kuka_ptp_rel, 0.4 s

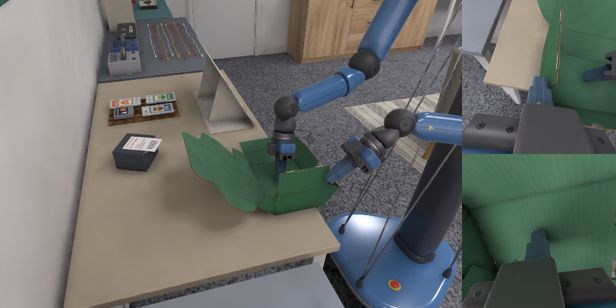R joints -15 20 64 17 -70 13, 564 -18 817, 15 33 -93, -1 -94 -33, 0. L joints -22 -18 112 -23 -50 31, 477 128 916, 77 2 -64, 2 -100 0, 0. Torso joints 762. Base. Camera 902 725 1492, -19 -79 -58, -97 25 -1

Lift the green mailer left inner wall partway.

R: PTP_REL {A1 0.06, A2 0.05, A3 -0.11, A4 0.05, A5 0.03, A6 -0.08}
R: GRIP(0.1)
L: PTP_REL {A1 16.41, A2 -2.12, A3 -4.42, A4 15.22, A5 10.60, A6 -20.46}
L: GRIP(0.3)
